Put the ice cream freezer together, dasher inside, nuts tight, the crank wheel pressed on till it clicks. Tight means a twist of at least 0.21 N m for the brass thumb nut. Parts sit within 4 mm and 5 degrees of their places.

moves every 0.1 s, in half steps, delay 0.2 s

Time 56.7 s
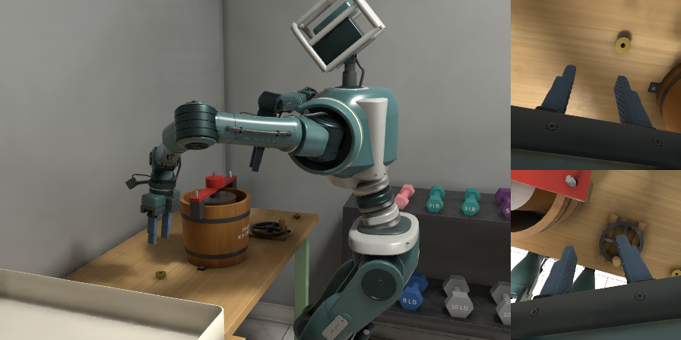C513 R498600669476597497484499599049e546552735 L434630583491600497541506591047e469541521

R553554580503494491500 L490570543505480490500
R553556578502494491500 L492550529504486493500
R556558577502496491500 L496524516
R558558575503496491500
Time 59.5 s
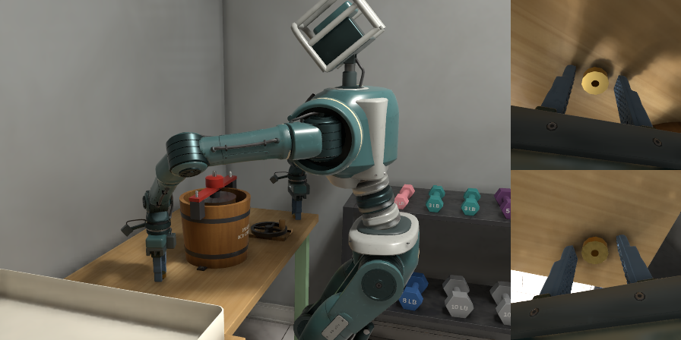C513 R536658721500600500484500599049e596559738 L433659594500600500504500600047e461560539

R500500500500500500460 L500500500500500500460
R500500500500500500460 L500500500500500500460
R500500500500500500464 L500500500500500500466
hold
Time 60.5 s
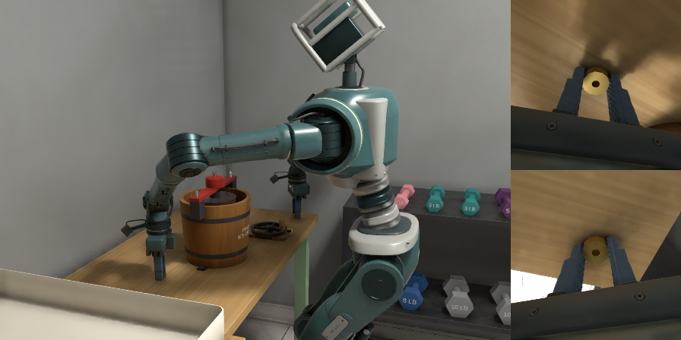C513 R536658721500600500484500599028e596559738 L433659594500600500504500600028e461560539

R460422456500490500500e483494505 L506406500500494500500e510448476
R447422443499488498500e461500510 L509398502500494500500e512446476
R444422439499488498500 L512396505500494500500e512446476
R444424439500486500500 L517398507499494498500e513450480
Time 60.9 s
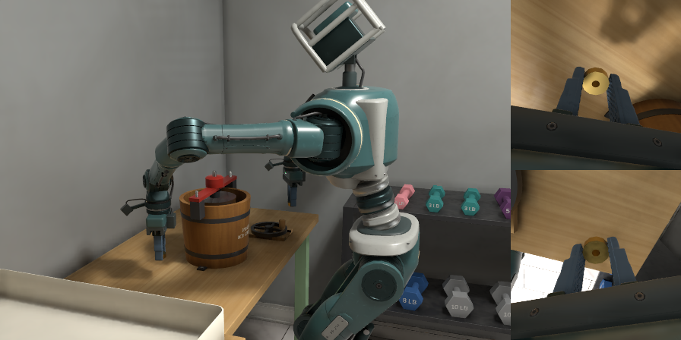C513 R530642715500600501479499598028e597557738 L434642594499600500501500600028e462551535

R444426438498486501500 L521398508499494498500e514450483
R442426438498488501500 L528398508500494500500
R441428436500488500500 L533400511500494500500
R441430436500488500500 L539406513499494498500
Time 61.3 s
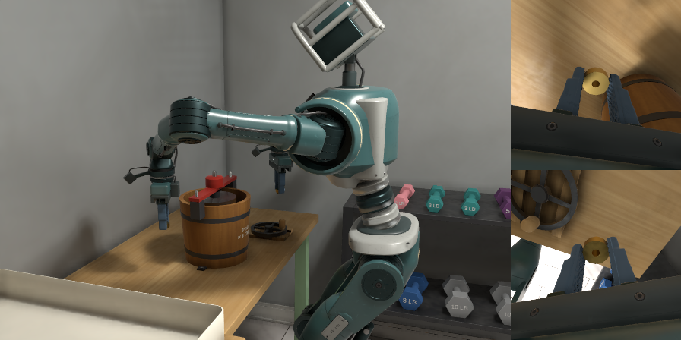C513 R518626702500600500470500595028e584558740 L437620596500600500497500600028e465540531

R439430437499488498500 L545410518499494498500
R439430437500488500500 L554416521500494500500
R438432433500486500500e398474478 L564424527500494500500
R436434433500488500500e401468469 L576446530499494498500e506476507
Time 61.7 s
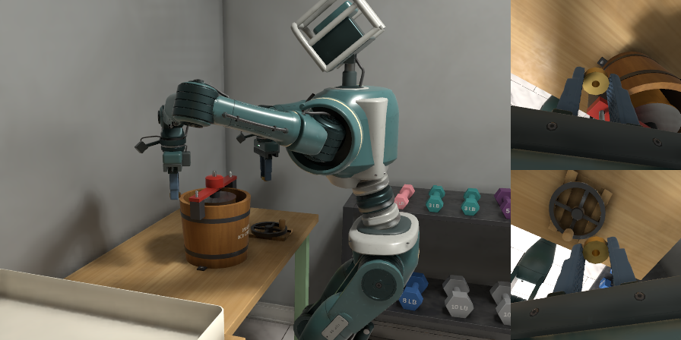C513 R506611689500600500462500593028e565557740 L446600599500600500492500600028e468531528

R436438433500488500500 L578474531499494498500e506468521
R433442430498488501500 L559508522499494498500
R436450432498488501500 L533526513500496500500
R445476443500490500500 L512526505
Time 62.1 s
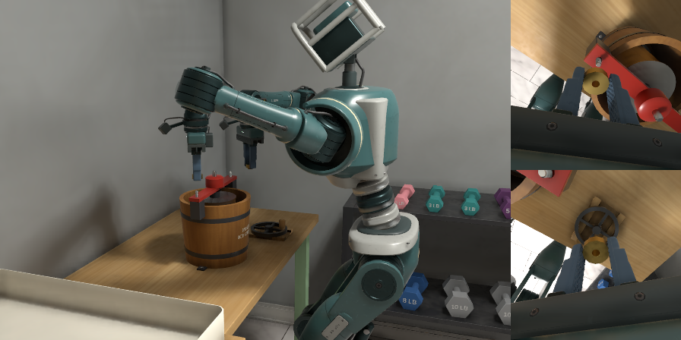C513 R491596673501600501453500588028e538550731 L462591605500600500488500599028e470522531

R461500460500492500500 L502512501
R480508481
hold
hold
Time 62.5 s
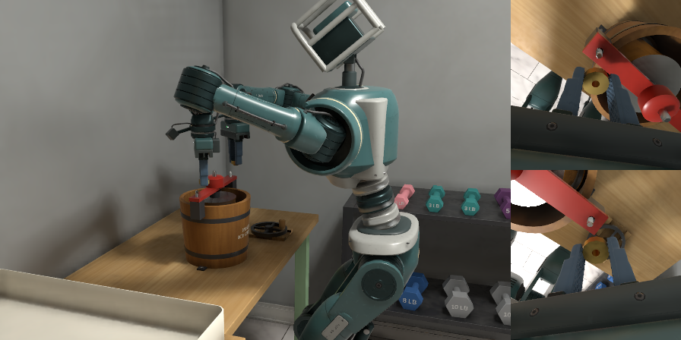C513 R482594664501600500448500586028e527549724 L463595606500600500487500599028e469523532

hold
R500500500
hold
R497504497 L494502500
R489508491 L482506497
R482512489 L476510497499500498500
